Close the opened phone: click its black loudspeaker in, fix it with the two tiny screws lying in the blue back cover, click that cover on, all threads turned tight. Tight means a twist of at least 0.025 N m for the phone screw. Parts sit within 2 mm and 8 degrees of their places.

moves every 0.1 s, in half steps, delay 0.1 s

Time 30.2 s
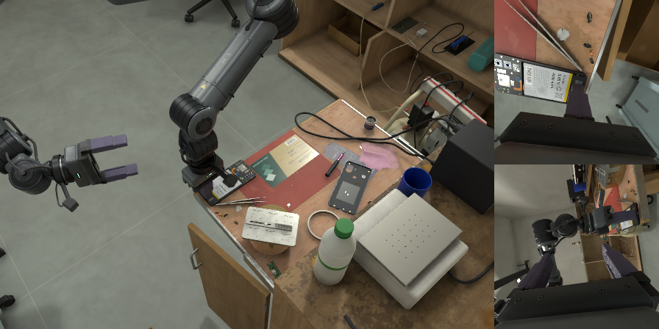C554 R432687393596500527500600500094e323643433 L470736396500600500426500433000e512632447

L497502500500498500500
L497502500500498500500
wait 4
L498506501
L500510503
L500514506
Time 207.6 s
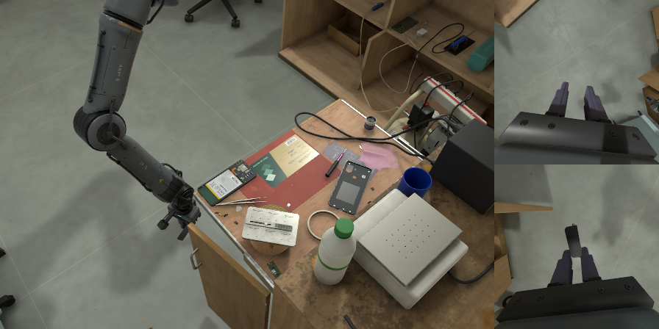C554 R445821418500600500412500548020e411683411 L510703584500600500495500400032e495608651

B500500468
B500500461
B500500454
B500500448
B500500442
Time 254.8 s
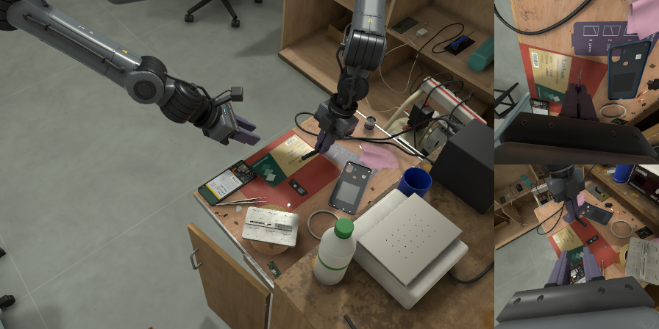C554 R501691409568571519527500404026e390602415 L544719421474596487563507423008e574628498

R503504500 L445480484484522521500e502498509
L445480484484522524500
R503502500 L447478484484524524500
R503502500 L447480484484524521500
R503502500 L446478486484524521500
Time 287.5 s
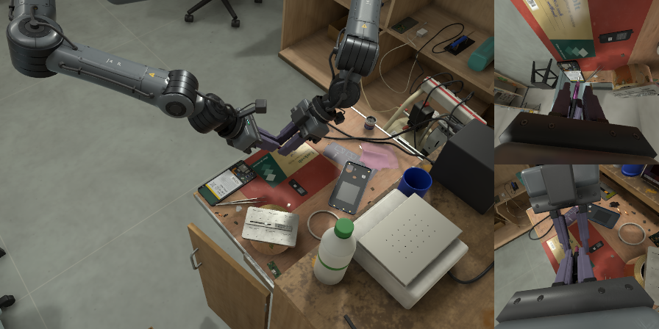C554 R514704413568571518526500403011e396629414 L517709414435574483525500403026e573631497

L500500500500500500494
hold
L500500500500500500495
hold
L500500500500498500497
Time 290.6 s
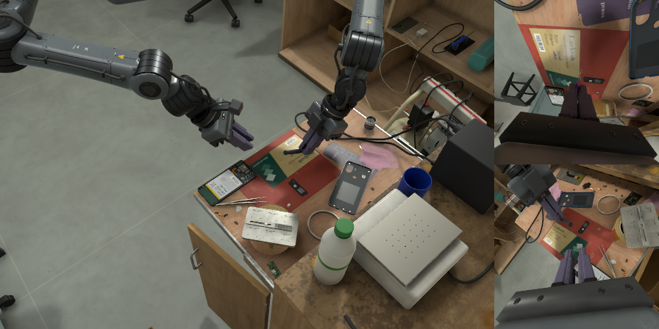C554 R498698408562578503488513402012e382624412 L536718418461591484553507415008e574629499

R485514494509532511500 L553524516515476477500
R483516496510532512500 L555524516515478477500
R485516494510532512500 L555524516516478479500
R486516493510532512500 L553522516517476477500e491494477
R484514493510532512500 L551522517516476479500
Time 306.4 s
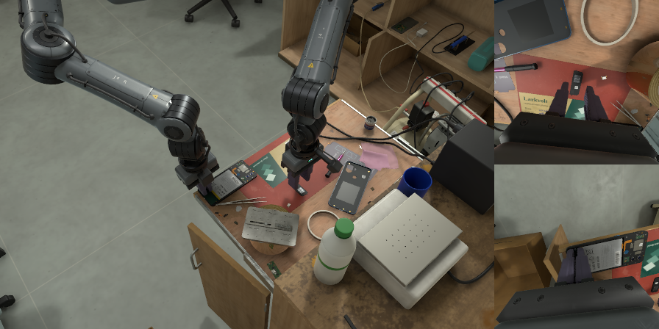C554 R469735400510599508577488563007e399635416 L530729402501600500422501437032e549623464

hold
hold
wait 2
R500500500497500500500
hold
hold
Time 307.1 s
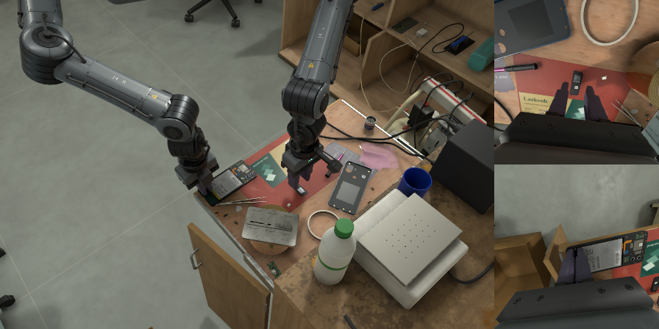C554 R469735400510599507577488563007e398635416 L530729402501600500422501437032e549623464

hold
R500500500501500502500
hold
R500500500501500502500
R500500500
hold
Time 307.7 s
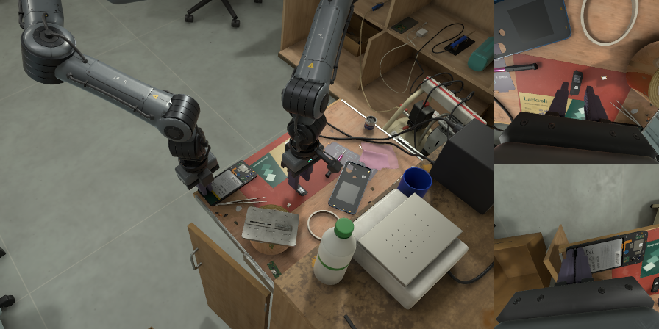C554 R469735400509599508577488562007e399635416 L530729402501600500422501437032e549623464

hold
hold
R500500500500500497500
hold
hold
hold
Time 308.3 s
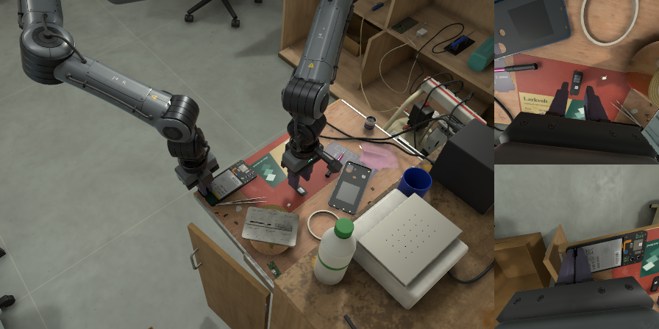C554 R469735400510599508577487562007e399635416 L530729402501600500422501437032e549623464

hold
R500500500498500501500
hold
R500500500498500501500
hold
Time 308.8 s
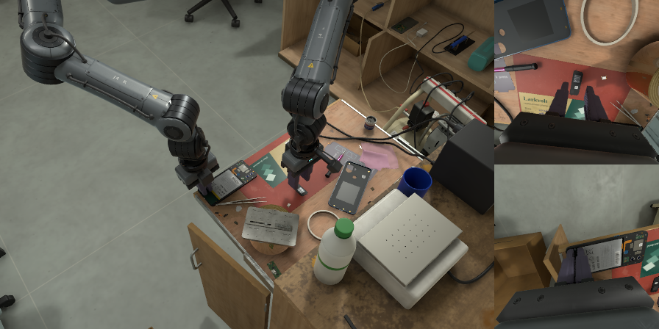C554 R469735400510599507577488563007e399635416 L530729402501600500422501437032e549623464

hold
hold
R500500500503500500500
hold
hold
hold
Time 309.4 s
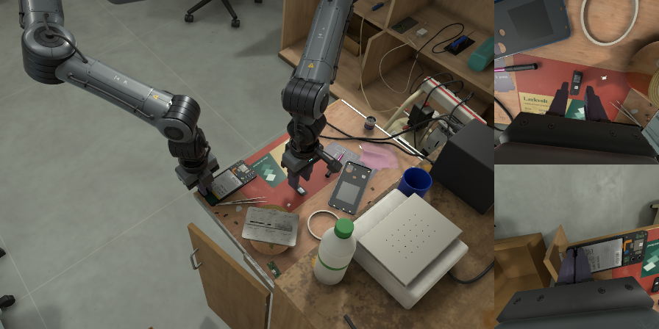C554 R469735400509599508577488562007e399635416 L530729402501600500422501437032e549623464

R500500500499500498500
R500500500497500497500
R500500500
hold
hold
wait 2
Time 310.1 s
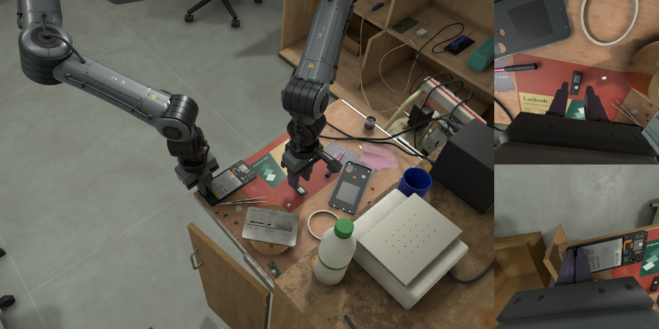C554 R469735400511599507577487563007e398635416 L531729402501600500422501437032e549623464

R500500500501500502500
R500500500501500504500
L500500500
hold
hold
R500500500502500499500
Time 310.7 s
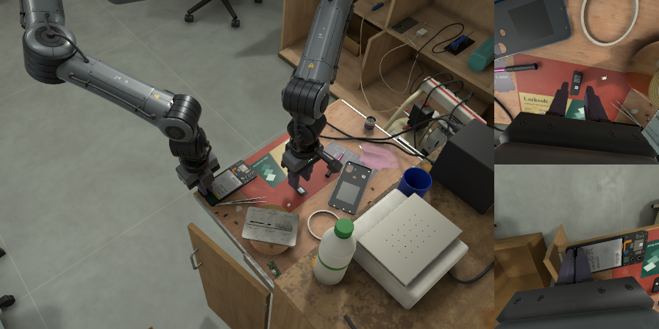C554 R469735400509599508577488563007e400635416 L531729402501600500422501437032e549623464

R500500500502500496500
hold
hold
hold
hold
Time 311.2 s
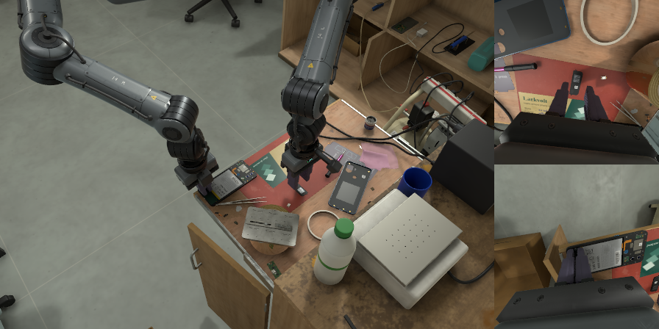C554 R469735400510599508577487562007e398636416 L530729402501600500422501437032e549624463

R500502500497500497500
R500502500495500497500
R500500500
R500500500499500498500
hold
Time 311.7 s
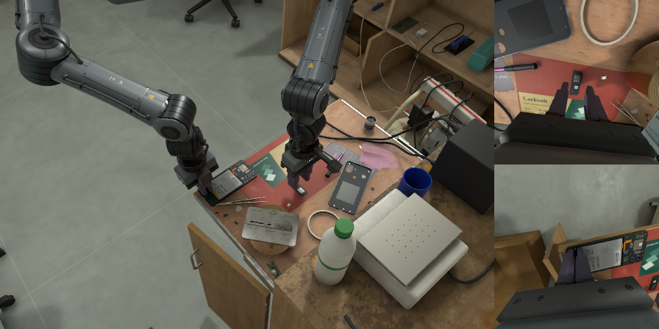C554 R469735400512599506577487563007e397636415 L530729402501600500422501437032e549624463

hold
hold
R500500500499500498500
hold
hold
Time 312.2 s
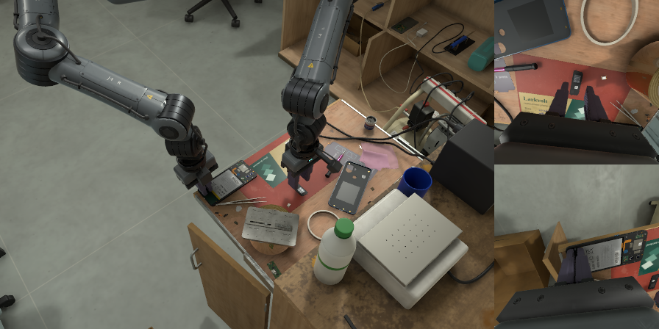C554 R469735400513599505577486563007e396636415 L530729402501600500422501437032e549624464

hold
hold
R500500500501500502500
hold
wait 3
R500500500499500498500
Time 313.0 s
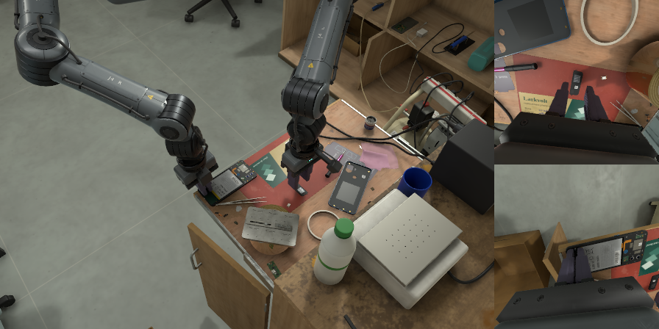C554 R469735400513599506577486563007e396636415 L530729402501600500422501437032e549624464

hold
hold
hold
R500500500503500503500
R500500500505500506500
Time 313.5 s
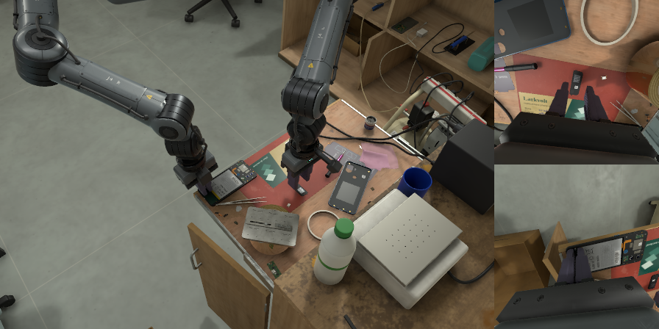C554 R469735400513599506577486563007e396636415 L530729402501600500422501437032e549624463

hold
R501500502
hold
hold
hold
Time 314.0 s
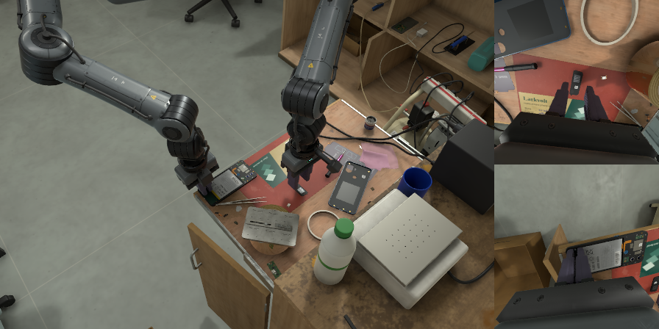C554 R469735400511599508577487563007e398636416 L530729402501600500422501437032e549624463

hold
R499500498
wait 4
R503500500503500500500
hold
hold
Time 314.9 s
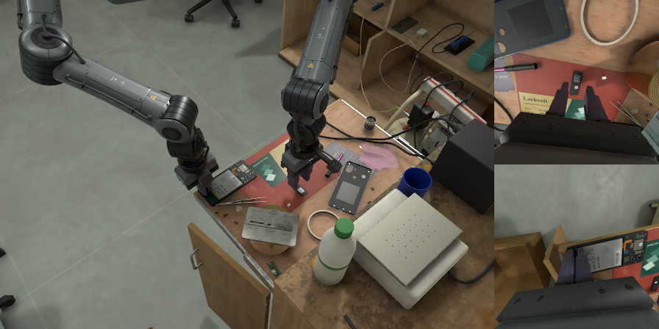C554 R469735400511599508577486562007e398636416 L530729402501600500422501437032e549624463

hold
R496500501
hold
hold
hold
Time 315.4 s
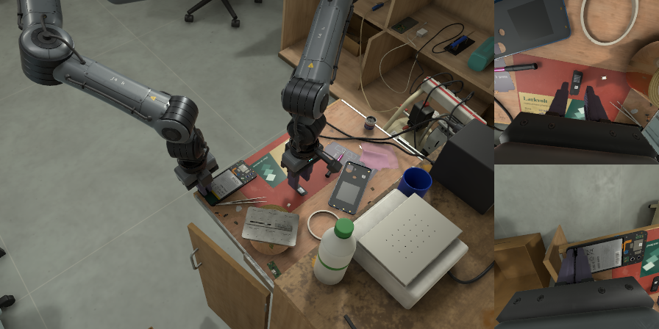C554 R469735400511599509577486562007e398636416 L530729402501600500422501437032e549624463

hold
R502500499
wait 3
R500500500500500500503
R500500500500500500503
R500500500500500500503
R500500500500500500503
R500500500500500500503
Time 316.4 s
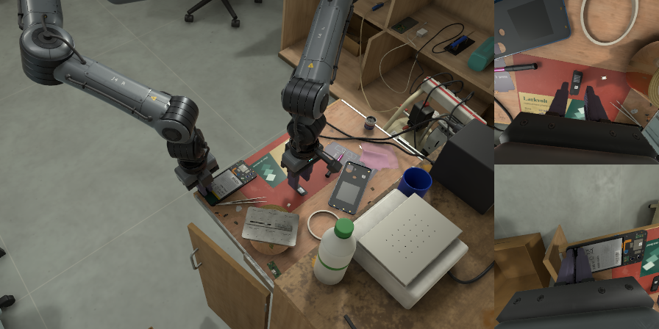C554 R469735400511599509577486562009e398636416 L530729402501600500422501437032e549624463

R500500500500500500497
hold
hold
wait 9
R500498500
hold
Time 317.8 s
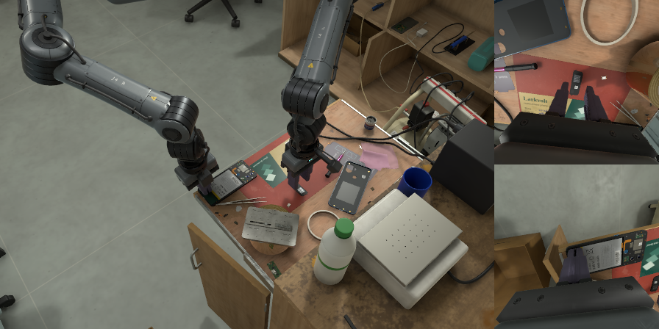C554 R469735400511599509577486562003e398636416 L530729402501600500422501437032e549624463

R500498500500498500500
R501498502500492500500e507490499
R501498502499486498500
R501500502500484497500
R501500502500482497500
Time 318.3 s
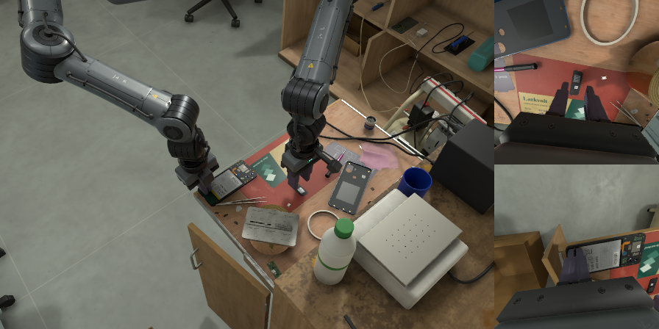C554 R469735400510599509573486567002e399634416 L530729402501600500422501437032e549624464

R501500502499482498500
R501500502499482498500
R501500502499482498500
R501500502499482498500
R501500502499482498500
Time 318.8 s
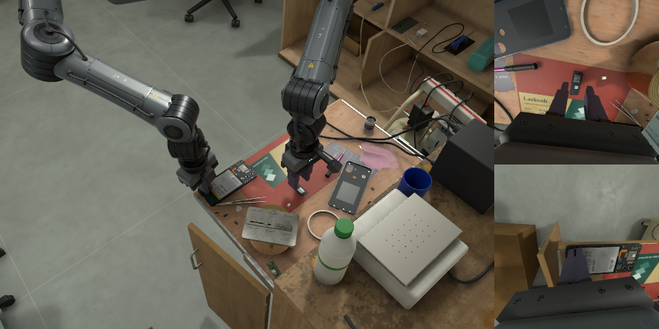C554 R469735401511599510560485578002e400633416 L530729402501600500422501437032e549624464

R501500502499484498500
R501500502500490500500
hold
hold
R500500500
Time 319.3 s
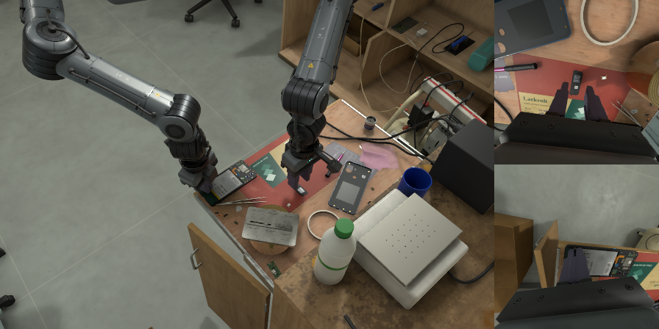C554 R470735401510599511551485585002e401632416 L530729402501600500422501437032e549624464

hold
hold
hold
R500500500500500500506
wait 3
R500500500500506500500
R499500498501518502500
R497500497501524502500
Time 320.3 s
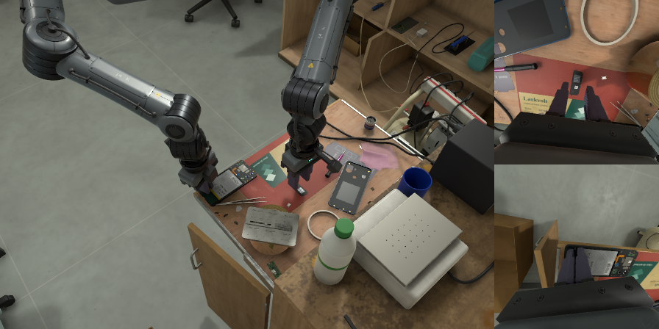C554 R470735401510599511552485584007e400633416 L530729402501600500422501437032e549624464

R499498498500526503500
R497500500501528504500
R499500498503528503500e496502501
R499500498501522502500
R499500498500514500500
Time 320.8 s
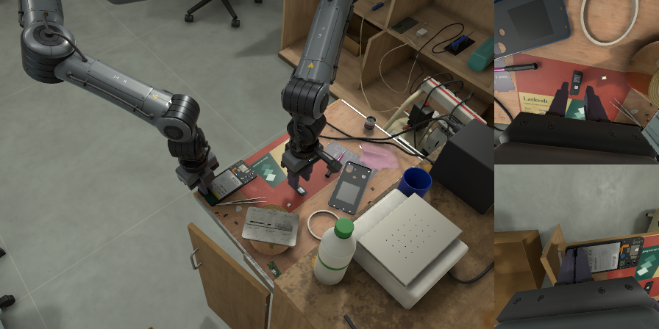C554 R469735401510599510572486568007e399634416 L530729402501600500422501437032e549624464

R499502498500508500500
hold
R500502500
hold
R500504500
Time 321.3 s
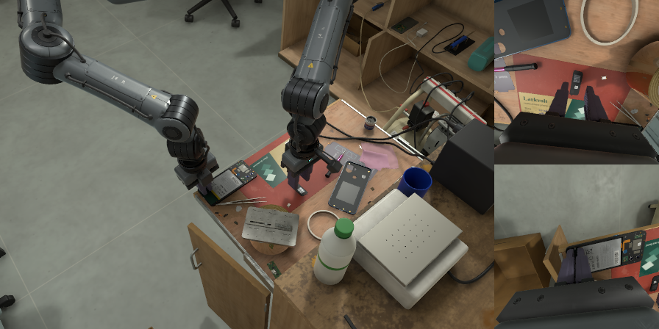C554 R469735400510599509577486562007e398635416 L530729402501600500422501437032e549624464

R500502500
hold
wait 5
R500500500500500500503
R500500500500500500503
R500500500500500500503
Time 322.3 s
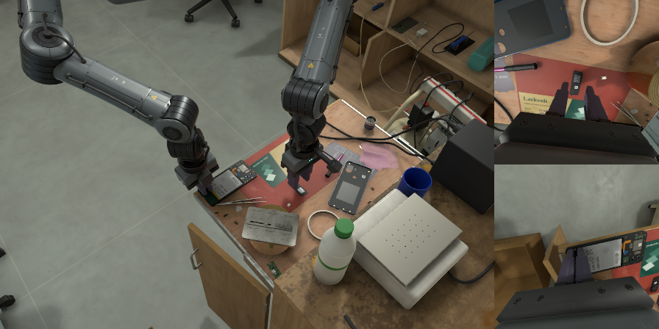C554 R469735401510599509577486562007e398635416 L530729402501600500422501437032e549624464

R500500500500500500497
hold
hold
hold
hold
hold
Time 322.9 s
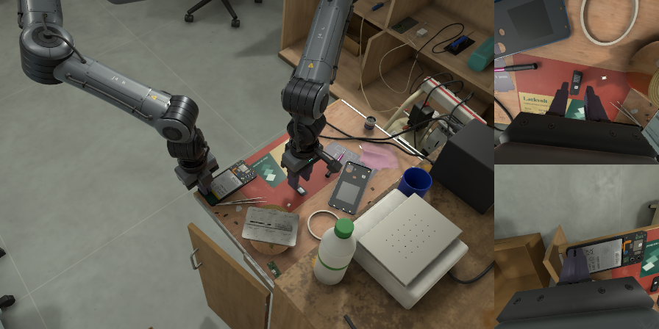C554 R469735401510599509577486562002e398635416 L530729402501600500422501437032e549624464

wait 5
R500500500500492500500
R501500502500486497500
R501500502500486497500
R501500502499486498500
R501500502499484498500
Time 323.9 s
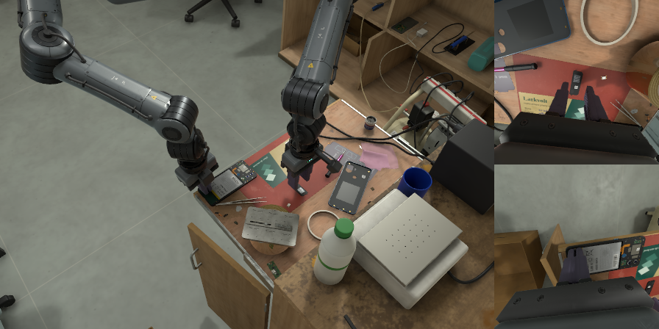C554 R469735401511599510571485569002e399635416 L530729402501600500422501437032e549624464

R501500502499484498500
R501500502500484500500
R501500502500484500500
R501500502499486498500
R500500503499486498500
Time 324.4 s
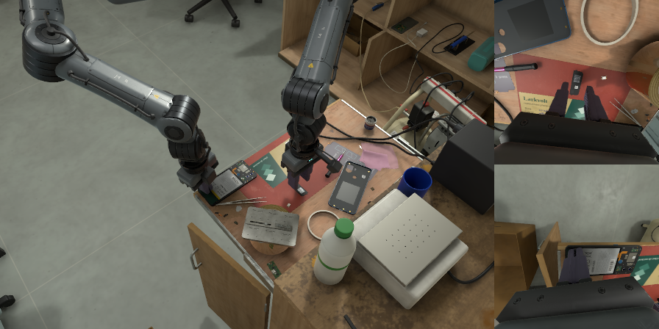C554 R470735401510599511559485579003e400634416 L530729402501600500422501437032e549624464

hold
hold
hold
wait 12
R500500500500492500500
R501500502499486498500
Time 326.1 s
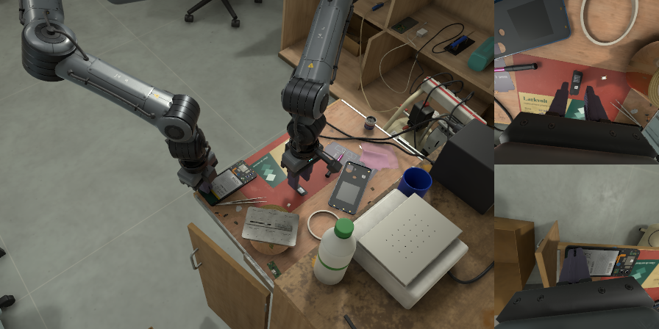C554 R469735401510599511554485583003e400633416 L530729402501600500422501437032e549624464

R501500502499486498500
R501500502500486497500
R501500502500484497500e504492499
R498500501499484498500
R501500502499486498500
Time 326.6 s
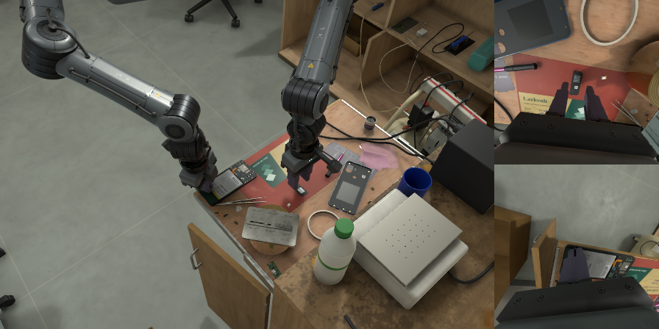C554 R470735402510599512541485590002e401632416 L530729402501600500422501437032e549624464

R501500502499486498500
R501500502499484498500
R498500501500486497500
R498500501500492497500
hold
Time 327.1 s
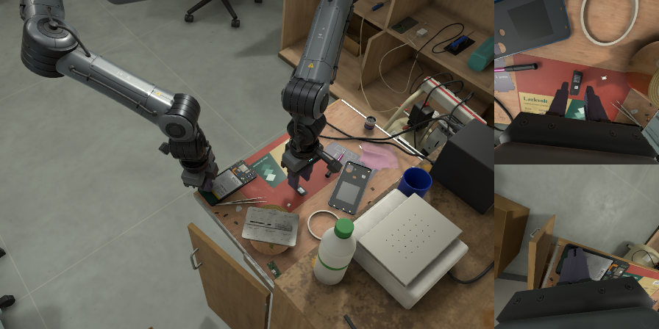C554 R470735402511599512528485595002e401631416 L530729402501600500422501437032e549624464

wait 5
R500502500500500500506
hold
hold
hold
R500500500500500500497
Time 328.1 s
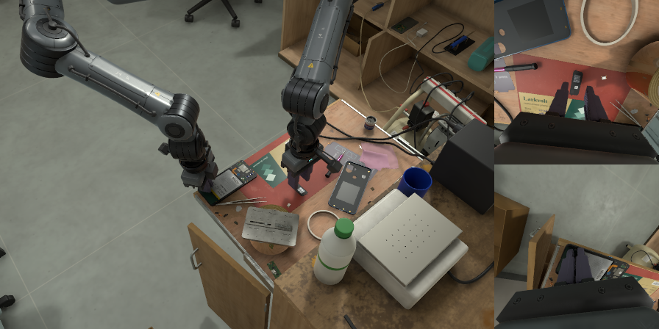C554 R470735402511599512528485595007e401631416 L530729402501600500422501437032e549624464

hold
hold
hold
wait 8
R500502500499494498500
R501502502499486498500
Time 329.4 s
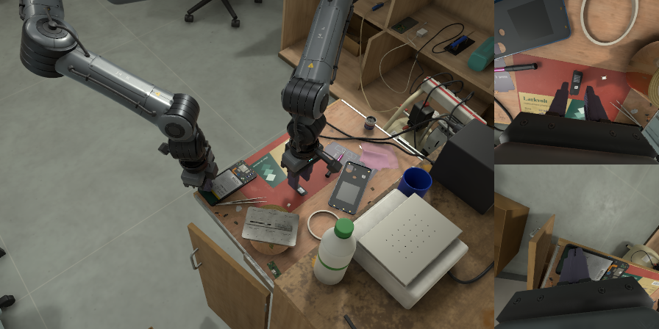C554 R470735402511599512527485595002e401631416 L530729402501600500422501437032e549624464

R500500503500484500500
R500500503499486498500
R500502500499486498500
R498502501500484500500
R500500503500484497500
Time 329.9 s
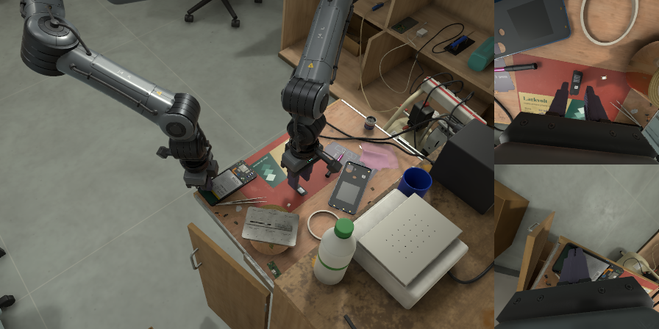C554 R470735402510599513513486598002e402630416 L530729402501600500422501437032e549624464

R500500503500484497500
R498502501499484498500
R501502502499486498500
Re504492502
hold
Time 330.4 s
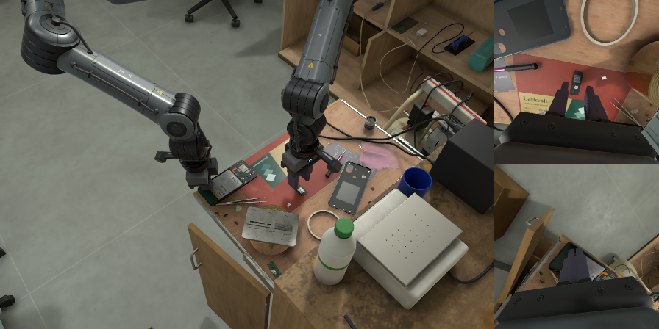C554 R470735403510598514499486599002e402629416 L530729402501600500422501437032e549624464

hold
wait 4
R500500500497500500500
R500500500494500500500
R500500500493500501500
R500500500493500501500
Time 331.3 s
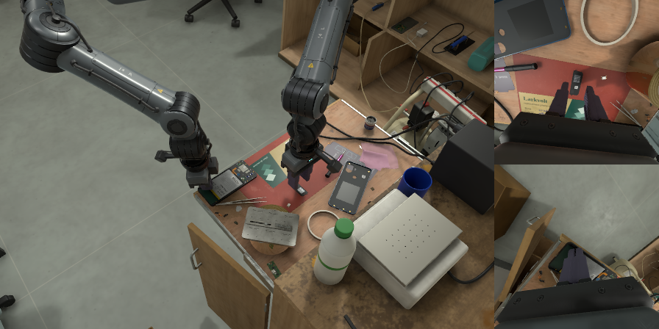C554 R470735403510599512499488599002e402628416 L530729402501600500422501437032e549624464

R500500500493500501500
R500500500492500499500
R500500500493500498500
R500498500494500500500
R500498500493500501500
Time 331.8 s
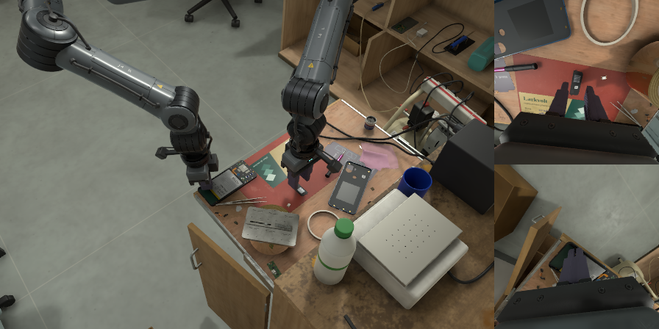C554 R470735403510599505499495600002e401627416 L530729402501600500422501437032e549624464

R500500500493500501500
hold
hold
hold
R500490500500500503526 L509498508500484500494
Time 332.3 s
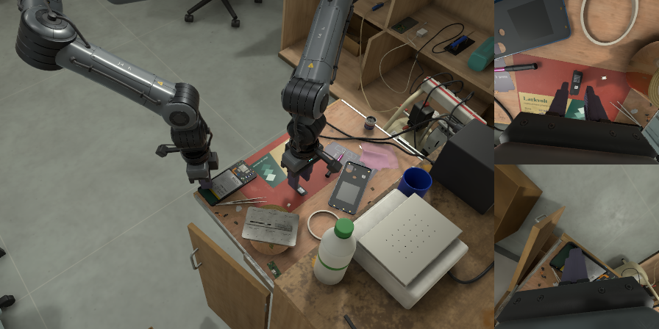C554 R470735403510600501499499600000e401626416 L530729402501600500422501437032e549624464

R498476501500500506500 L517498514500468500500
R498460501499500511500 L523498517500464500500
R497454500499492517500 L523498517500464500500
R499470498499456511500 L521498516500464500500
R500490500500418503500e521464509 L521496516500464500500
